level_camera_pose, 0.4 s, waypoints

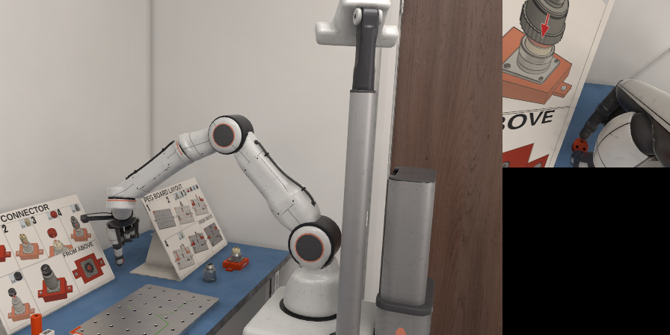R -431 564 1595, 4 99 16, -33 -14 93, 10, tips 22 42 177, 22 84 178, 10 62 92, -14 58 81, -31 59 74. Base. Camera 614, 0 15 99, 100 -3 0
R392641649504599516467486593010t500500500i500500500m500500500r500500500l500500500 B500500500

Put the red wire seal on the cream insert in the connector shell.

R413630621527587542467467588000t501514496i502487496m499502497r499502499
